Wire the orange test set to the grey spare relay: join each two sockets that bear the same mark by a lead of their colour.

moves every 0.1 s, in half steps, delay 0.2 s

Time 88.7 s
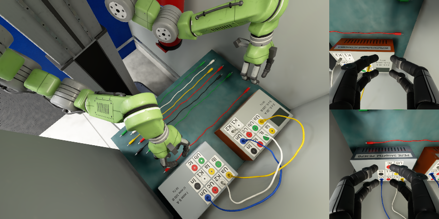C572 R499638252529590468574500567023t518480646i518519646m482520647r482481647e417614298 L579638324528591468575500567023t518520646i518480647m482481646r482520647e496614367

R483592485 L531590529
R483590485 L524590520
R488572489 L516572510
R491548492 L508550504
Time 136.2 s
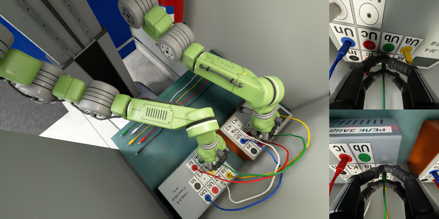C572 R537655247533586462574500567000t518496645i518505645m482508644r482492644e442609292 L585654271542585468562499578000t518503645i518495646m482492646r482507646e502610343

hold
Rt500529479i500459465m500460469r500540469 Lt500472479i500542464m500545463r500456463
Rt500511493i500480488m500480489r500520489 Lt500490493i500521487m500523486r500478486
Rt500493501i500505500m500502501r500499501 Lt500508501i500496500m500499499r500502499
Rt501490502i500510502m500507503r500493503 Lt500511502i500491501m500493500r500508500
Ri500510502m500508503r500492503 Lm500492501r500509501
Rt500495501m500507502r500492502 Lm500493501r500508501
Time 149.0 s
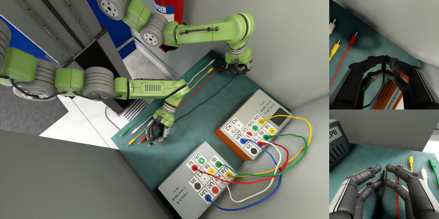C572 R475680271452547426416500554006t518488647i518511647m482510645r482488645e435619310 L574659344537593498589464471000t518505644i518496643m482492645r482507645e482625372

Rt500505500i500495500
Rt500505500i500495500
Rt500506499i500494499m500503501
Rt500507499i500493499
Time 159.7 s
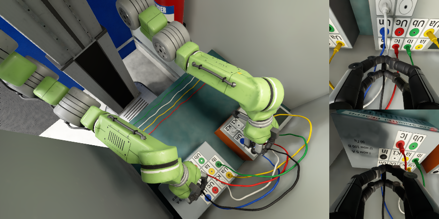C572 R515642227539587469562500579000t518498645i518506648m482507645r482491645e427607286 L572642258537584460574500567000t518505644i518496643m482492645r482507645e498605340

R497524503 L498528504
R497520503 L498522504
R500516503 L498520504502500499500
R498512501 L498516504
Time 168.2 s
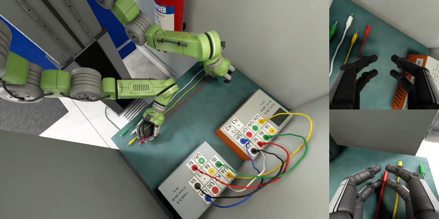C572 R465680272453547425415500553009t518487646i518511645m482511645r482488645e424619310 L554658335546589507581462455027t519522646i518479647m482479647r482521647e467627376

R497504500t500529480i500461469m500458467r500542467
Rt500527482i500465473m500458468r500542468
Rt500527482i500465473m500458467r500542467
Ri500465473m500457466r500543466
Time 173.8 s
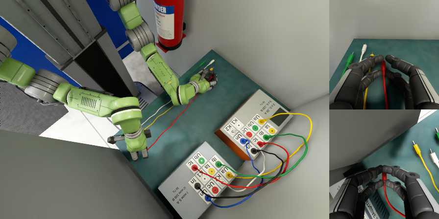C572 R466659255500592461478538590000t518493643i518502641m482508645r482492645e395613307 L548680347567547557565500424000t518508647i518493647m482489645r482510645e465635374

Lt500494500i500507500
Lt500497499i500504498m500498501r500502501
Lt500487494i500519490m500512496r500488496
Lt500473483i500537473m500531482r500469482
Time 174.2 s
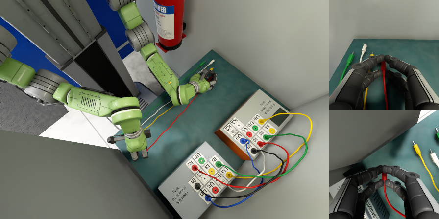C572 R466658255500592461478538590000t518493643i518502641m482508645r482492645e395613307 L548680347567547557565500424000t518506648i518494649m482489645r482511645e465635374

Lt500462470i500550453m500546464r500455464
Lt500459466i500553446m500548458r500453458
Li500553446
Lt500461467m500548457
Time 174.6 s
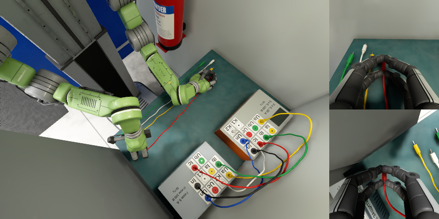C572 R466658255500592461478538590000t518493643i518502641m482508645r482492645e395613307 L548680347567547557565500424000t518504646i518495647m482491644r482508644e465635374

Lr500453457
R501496502 L501498502494500499500t500462468
R501490502 L504488502486500501500
R503484503500500497500 L507472499475500505500
R504478502 L510460497468500505500
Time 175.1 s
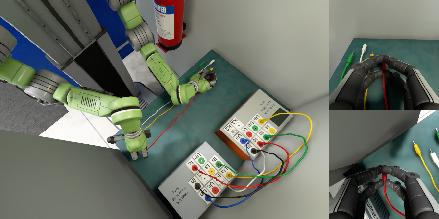C572 R466658255499592461478538590000t518493643i518502641m482508645r482492645e395613307 L548679347567549556565498424000t518503646i518495647m482492645r482507645e465635374

R507476502500502497500 L513452494465500505500
R510474500499502496500 L518448491464498506500
R512476498501504494500 L523446487464498509500
R515476496502504493500 L527446483465496511500
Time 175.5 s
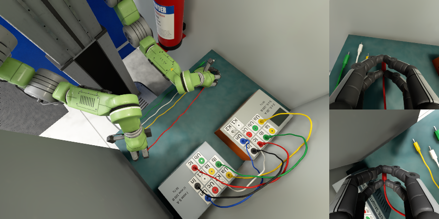C572 R468654255501592461480538590000t518493643i518502641m482508645r482492645e396612306 L551671345564563543566483427000t518503646i518495647m482492645r482508645e463633378

R517476496502504493500 L530444480465494511500
R519474495502506493500 L532442479466492512500
R519474495502506493500 L532444476467490514500
R519474495502506493500 L531448475467488514500
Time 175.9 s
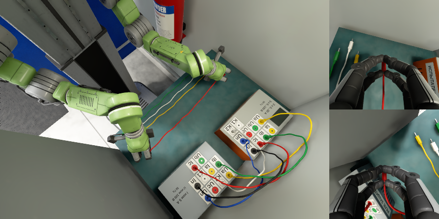C572 R471649254504592462484538591000t518493643i518502641m482508645r482492645e399610305 L557660341558577526570470435000t518503646i518495647m482492645r482508645e465630376

R519476495502506493500 L528450474469486512500
R519478495502506493500 L525454477470484514500
R519478495501508492500 L522456477470482514500
R519478495502508490500 L520460476472480513500
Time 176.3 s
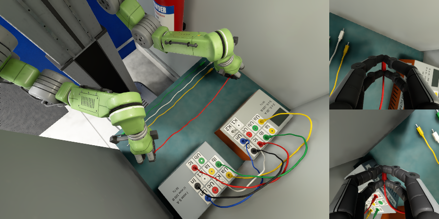C572 R476644253507593463490537592000t518493643i518502641m482508645r482492645e403609304 L564650335548587512579464450000t518503646i518495647m482492645r482508645e475625370

R519478495502508490500 L517464476473480514500
R518480493502508490500 L512470477473478514500
R519482495504510489500 L510472477473478511500
R519482495504514486500 L507476477475476510500
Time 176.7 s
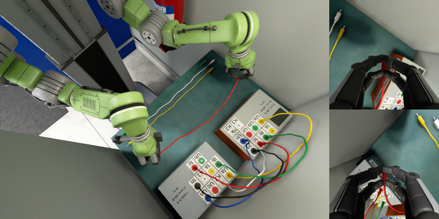C572 R481639252511593464498536593000t518493643i518502641m482508645r482492645e407608302 L568642329537593499589464470000t518503646i518495647m482492645r482508645e484618366

R519482495506518485500 L505476475475476510500
R521484494505520483500 L503480475475474510500
R522484492505520483500 L503480475475474510500
R522486492506520482500 L500482474476474509500
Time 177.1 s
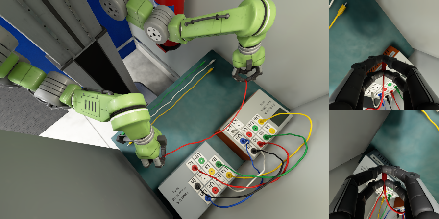C572 R485636251515593466510533594000t518493643i518502641m482508645r482492645e410607300 L569638324531594489594468490000t518503646i518495647m482492645r482508645e489612365

R523484494505522481500 L499482473475474507500
R523486494505524481500 L499482470475472507500
R523486494505524481500 L497482471477472506500
R523486494504524479500 L497482471477472506500
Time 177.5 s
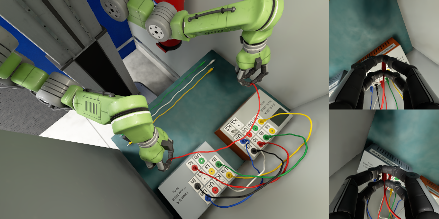C572 R491633249522592467531526591000t518493643i518502641m482508645r482492645e412606299 L570634317528593477595476517000t518503646i518495647m482492645r482508645e491609365

R526486494504524479500 L495484468477472506500
R528484493504526479500 L494484467478472505500
R529486492504526479500 L493484462477472503500
R532486492502526477500 L491484461477472503500
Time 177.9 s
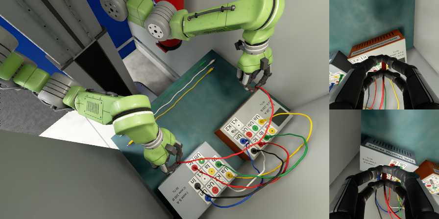C572 R497630247530589465550517585000t518493643i518502641m482508645r482492645e414606298 L569631310529590467590485541000t518503646i518495647m482492645r482508645e490608364

R543486493502526477500 L481486448478474502500
R559486496502524480500 L470484431480476501500
R571488512500518484500 L458486423484480503500
R579490537500512487500 L450490422488486502500
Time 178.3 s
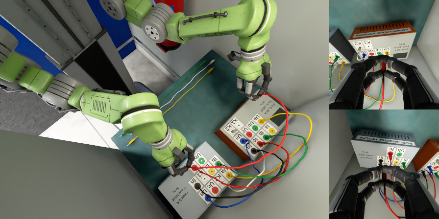C572 R506627245536585460568506573000t518493643i518502641m482508645r482492645e418606297 L567627300535585460580495559000t518503646i518495647m482492645r482508645e488609363

R570492549499508493500 L451494437
R549494545499504496500 L459496459497498500500
R525496531 L474496480
hold
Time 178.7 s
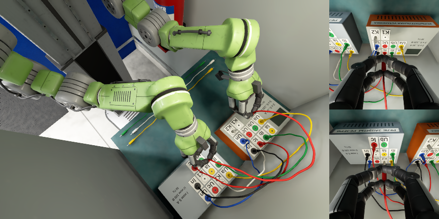C572 R522625252537582457574501567000t518493643i518502641m482508645r482492645e428603297 L558626285538582458575500567000t518503646i518495647m482492645r482508645e484609359

L494498499
hold
hold
hold
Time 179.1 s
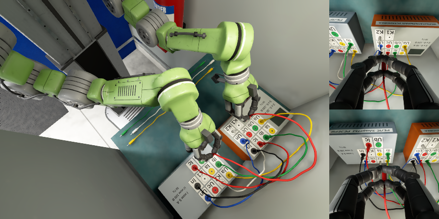C572 R524625255538582457574500567000t518493643i518502641m482508645r482492645e430603298 L555625283538582457574500567000t518503646i518495647m482492645r482508645e483609358

R503498482500502500500 L509498495500502500500
R508498460501504502500 L520498489500504500500
R515500439503508500500 L530500483503508500500
R519504428504510502500 L538500480504510502500
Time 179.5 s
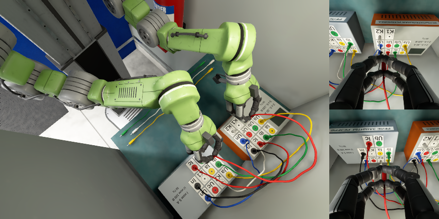C572 R525625252538582457575500566000t518493643i518502641m482508645r482492645e431603298 L557625282537582457575500566000t518503646i518495647m482492645r482508645e484609358

R521504421504510502500 L539504478504512502500
R519508422504512502500 L538508480504512502500
R516520431504516502500 L535520482504514502500
R515532442504516502500 L531530488504516502500
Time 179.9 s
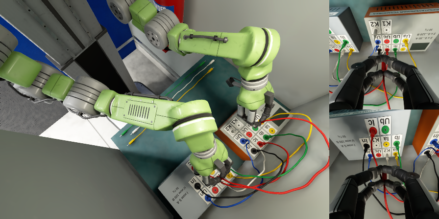C572 R529626236533584457580500561000t518493643i518502641m482508645r482492645e439599291 L565627278533584457580500560000t518503646i518495647m482492645r482508645e491606353

R508538462501510502500 L519534492503510500500
R503534482 L507530497
R498520494 L500516500
hold
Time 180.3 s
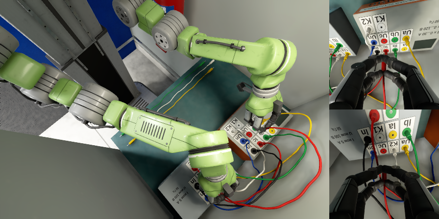C572 R532634225527586457585500553000t518493643i518502641m482508645r482492645e446596284 L571633275528586457585499553000t518503646i518495647m482492645r482508645e497604350

hold
hold
hold
R498518501 L497520500
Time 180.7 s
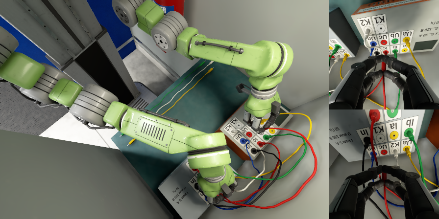C572 R532635225528585456585500553000t518493643i518502641m482508645r482492645e446597284 L571635275528585456585499553000t518503646i518495647m482492645r482508645e497605350

R497538503499500498500 L496540501
R497552503 L496550501
R497552503 L497550503
R498544501 L497546503
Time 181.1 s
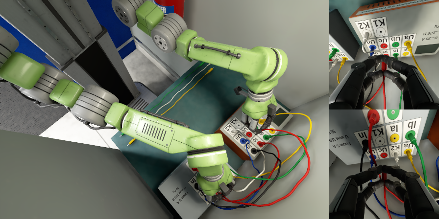C572 R532641225528585456585500553000t518493643i518502641m482508645r482492645e445599284 L571640275528585456585499553000t518503646i518495647m482492645r482508645e497607350

R498534501 L498534501
R498518501 L497516500
hold
hold
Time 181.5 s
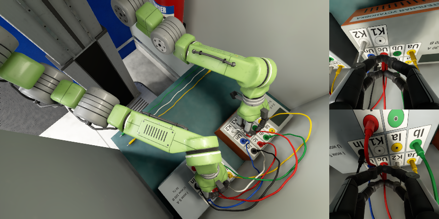C572 R532650225528585456585500553000t518493643i518502641m482508645r482492645e444603284 L571649275528586457585499553000t518503646i518495647m482492645r482508645e496611351

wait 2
R497498500 L498498501
R496498501
R496498501
R496504501 L498504501
R497512500 L497510503
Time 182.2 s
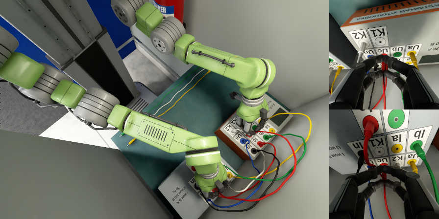C572 R532650225528585456585500553000t518493643i518502641m482508645r482492645e444603285 L571650275528586456585499553000t518503646i518495647m482492645r482508645e495611351

R497516500 L497514503
R497514500 L498514501
hold
R496510501501500502500 L497506500
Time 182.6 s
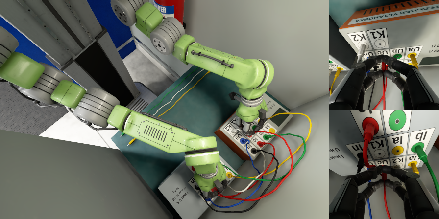C572 R532652225528585456585499553000t518493643i518502641m482508645r482492645e444604285 L571651275528585456585499553000t518503646i518495647m482492645r482508645e495612352

R497508500
hold
R497508500 L498504501
R496514501 L498510501
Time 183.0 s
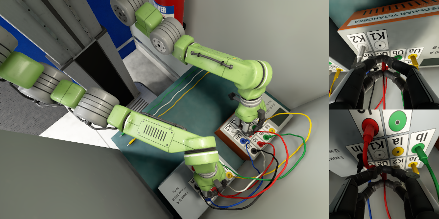C572 R532652225529585456585499553000t518493643i518502641m482508645r482492645e444604285 L571652275529585456585499553000t518503646i518495647m482492645r482508645e495612352

R496522501 L497516500
R496528501 L497524503
R496534501 L495532504
R494544502 L497542503
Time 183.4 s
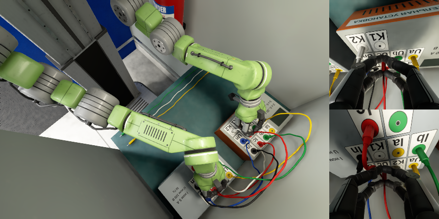C572 R532653225529585455585499553000t518493643i518502641m482508645r482492645e444604285 L571653275529585456585499553000t518503646i518495647m482492645r482508645e495613352

R494550502 L497546503
R496546501 L495542504
R496540501 L495538504
R496522501 L498520501
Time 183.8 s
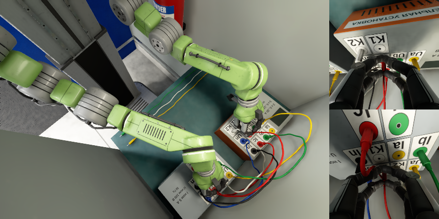C572 R532655225530584454585498553000t518493643i518502641m482508644r482492644e444606285 L571655275530584454585499553000t518503646i518495647m482492645r482508645e494614352

R497504500 L498502501
R497500500 L497498500
hold
hold
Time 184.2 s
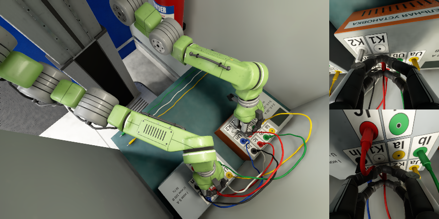C572 R532655225529584455585499553000t518493643i518502641m482508645r482492645e444605285 L571654275529585455585499553000t518503646i518495647m482492645r482508645e495614352

hold
L498500501
Ri500462467m500453459r500546459 Lt500463469i500553447m500547458r500454458
Rt500522487i500472481m500463474r500536474 Lt500473480i500542466m500537473r500463473
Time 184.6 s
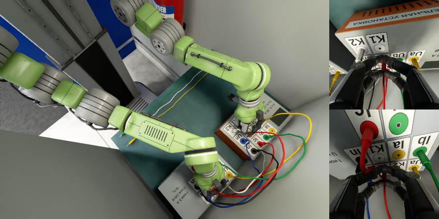C572 R532655225528585456585499553000t518493643i518502641m482508645r482492645e444605285 L571654275528585456585499553000t518503646i518495647m482492645r482508645e495613352

Rt500505498i500494498m500487493r500513493 Lt500495495i500514490m500513493r500487493
Rt500493503i500511505m500505501r500495501 Lt500510500i500493498m500495501r500505501
Rt500493503i500512505m500507502r500493502 Lt500510501i500490500m500493502r500508502
Rt501493502m500508502r500492502 Li500491501m500492502r500509502
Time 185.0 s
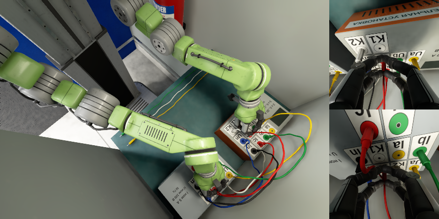C572 R532654225528585456585499553000t518493643i518502642m482508645r482492645e444605285 L571654275528585456585499553000t518504646i518495647m482492645r482508645e495613352

Rt501495502m500507502r500494502 Lm500493502
Rm500505502r500498501 Lm500497500r500502500
R498494501 L497492500m500501500r500499500
R498470501500498503500r500501500 L497470500502502499500
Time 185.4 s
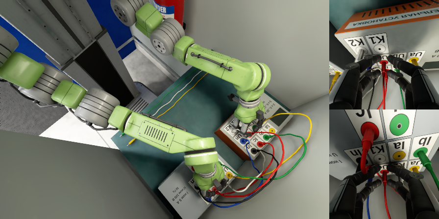C572 R532655225528585456585500553012t519485646i518513646m482514646r482485646e444605285 L571655275528586457585499553011t518514647i518487646m482485647r482515646e495613352

R497442500499494506500m500503501 L497442503504504499500t500501500i500499500m500501500r500499500
R496414501501488507500i500501500 L498416504506508498500
R491404502500482510500i500502500m500503500r500499500 L497404505510510497500i500499500m500499500r500501500
R488406504501476514500m500499499 L493408508515516496500i500499500
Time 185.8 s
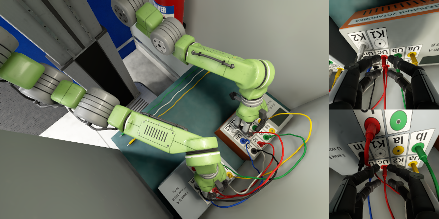C572 R532649225527586456584501555014t519484647i518514646m482516648r482485647e444602284 L571649275528586457585498552013t518514647i518486647m482485647r482515646e495611351

R485422507500472518500i500502500m500499499r500498500 L492424512519520495500t500502500i500498500m500498500r500502500
R478452510499470521500 L491454518519522495500
R467480519499470521500t500498499i500502500m500501499r500497499 L489480524518522493500t500503500i500497500m500498500r500502500
R453494531499470521500 L486494537518522493500i500498500
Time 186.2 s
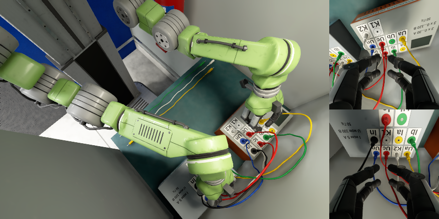C572 R530630226526588461573509568016t519484647i518516646m482517647r482484647e446593283 L570630277527589463590490542015t518515647i518485647m482484647r482516646e499601348

R439498542498470523500t500498500i500502500m500502500r500497500 L484498547518522493500t500502500i500497500m500497500r500503500
R428500548498470523500t500498500i500502500 L481498556519522492500
R424502549498470523500t500497500i500503500m500503500r500497500 L479500560519524492500t500502500i500497500m500497500r500503500
R423502547496472524500m500502500r500498500 L481502562519524492500i500498500
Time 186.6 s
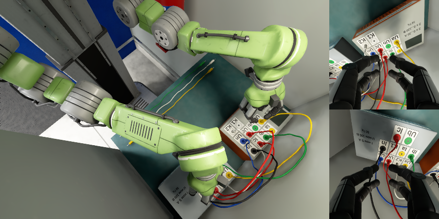C572 R521628232520591465554520582020t519482646i518518646m482518646r482482646e441593285 L568628284526592470595481524020t518518647i518482647m482482647r482518647e497600349

R423504547496472524500t500498500i500503500m500503500r500498500 L482502564519524492500t500502500i500498500m500498500r500502500
R426504545496472524500 L482502566521524491500
R429506542495472522500m500501500 L482504566522524490500
R440506534495474522500 L482506564523526487500
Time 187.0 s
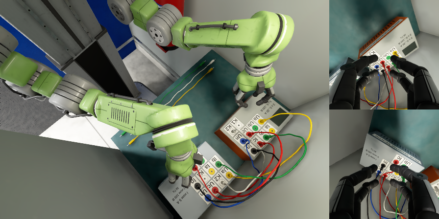C572 R505628242513593465531530591025t519479646i518520646m482521646r482479646e430597292 L564628298527594479596473504025t518520647i518479647m482479647r482521647e493603355

R449508526495476522500 L484508559523526487500
R454512519495476522500 L487516557526524487500
R457516517494476521500 L489524556526524487500
R460518517494478521500 L489532556524524485500
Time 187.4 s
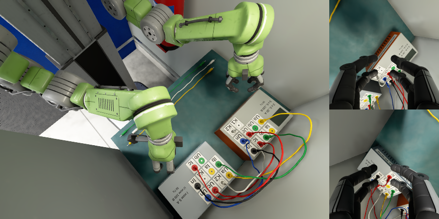C572 R492629249505593463507537593027t519479646i518522647m482522647r482479646e421601297 L561629312533594488592465481026t518521647i518479647m482479647r482521647e487607361

R460520517494478521500 L490536557526522484500
R460524517492478519500 L489542556526522484500
R460528517492478519500 L489546556526520484500
R461532516494480521500 L487552554527518483500
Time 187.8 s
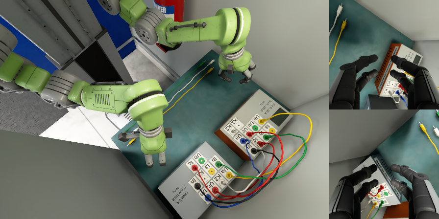C572 R483633252498591459485540590027t519479646i518522647m482522647r482479646e416605300 L559636324542591499583462459026t518521647i518479647m482479647r482521647e479615366

R463534517492480522500 L487554554529518482500
R463538517491480520500 L486556553530516483500
R463540517491480520500 L483556549530514483500
R463542517492482522500 L480552545530510483500
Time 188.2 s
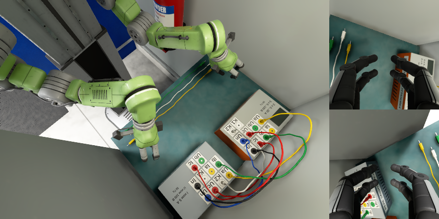C572 R475640256492588453465542584027t519479646i518522647m482522647r482479646e409610303 L557647336553584509570462440026t518521647i518479647m482479647r482521647e469625374

R464544516492482522500 L477548545533508484500
R469544515491484520500 L474546541534506485500
R470542514491486518500 L472546538534506485500
R476534512493488513500 L471546534534504488500
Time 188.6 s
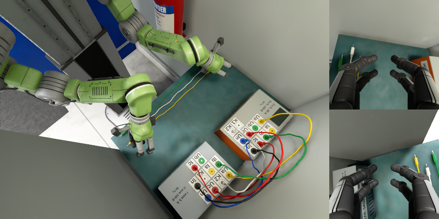C572 R467648259486583446447540575027t519479646i518522647m482522647r482479646e402614305 L554658346564574523561470426026t518521647i518479647m482479647r482521647e459630382

R484524508496492511500 L474542531535502489500
R491514505 L479538525535502489500
L484532518534502491500
L489524512529502494500
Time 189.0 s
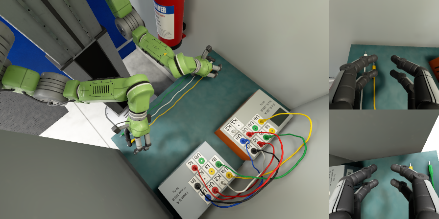C572 R462656261482578440436537568027t519479646i518522647m482522647r482479646e397617306 L549667354571560538556485419026t518521647i518479647m482479647r482521647e454632389

L492514506519502498500
L497506503509500498500
R498500501
hold
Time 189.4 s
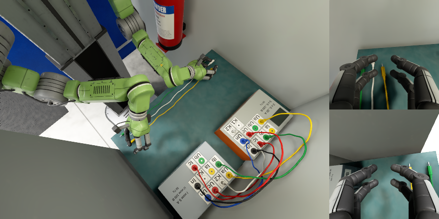C572 R462657261482578440436537568027t519479646i518522647m482522647r482479646e397617306 L546672357574548547554499416026t518521647i518479647m482479647r482521647e455634389

hold
L500512497t500496500i500503500m500504500r500497500
L502524496498500501500t500494500i500505500m500505500r500495500
L502530499i500505500m500505500
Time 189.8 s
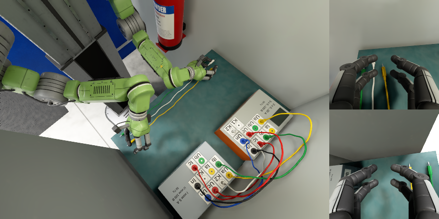C572 R462657262482578440436537568027t519479646i518522647m482522647r482479646e397617306 L546672357574547548554500416026t518521647i518479647m482479647r482521647e455634389

L500530500t500497500i500505500m500504500r500495500
L499520498t500492497i500511496m500511496r500490496
L497512500t500499500i500502500m500502500r500498500
L498508501
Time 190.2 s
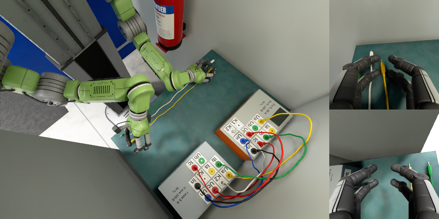C572 R462657261482578440436537568027t519479646i518522647m482522647r482479646e397617306 L547679357574547548555500416015t518515647i518484647m482484647r482516647e456635388

L498506501t500500501i500499502m500499502r500502502
Lt500496501i500503501m500502502r500498502
L500504503t500495500i500505500r500498501
Lt500495500i500505500m500503501r500497501
